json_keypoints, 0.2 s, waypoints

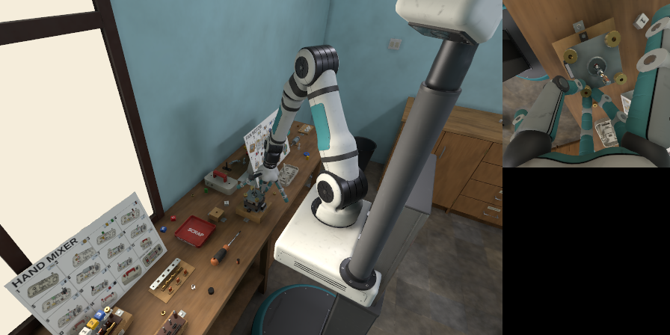R 407 -171 121, 11 8 -99, 30 -95 -4, 14, tips 0 -15 147, 112 -36 130, 9 11 147, -7 13 148, -112 -36 130. Base. Camera -21 662 958, 41 -69 -60, -85 -52 2
{"arm": {"points": [394.3, -180.5, 240.2, 402.2, -154.7, 122.0, 412.4, -187.0, 120.5], "thumb": [0.0, -15.3, 146.8], "index": [111.8, -36.2, 130.2], "middle": [9.3, 11.0, 147.3], "ring": [-7.4, 13.3, 147.6], "little": [-111.5, -36.1, 130.2]}, "base": [0.0, 0.0, 0.000]}

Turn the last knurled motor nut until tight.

{"arm": {"points": [391.4, -174.4, 240.5, 407.7, -159.9, 122.0, 406.8, -180.4, 121.2], "thumb": [0.0, -4.4, 141.4], "index": [105.3, -34.5, 135.7], "middle": [2.9, 3.9, 141.9], "ring": [-3.0, 2.0, 141.2], "little": [-105.5, -34.0, 135.2]}}
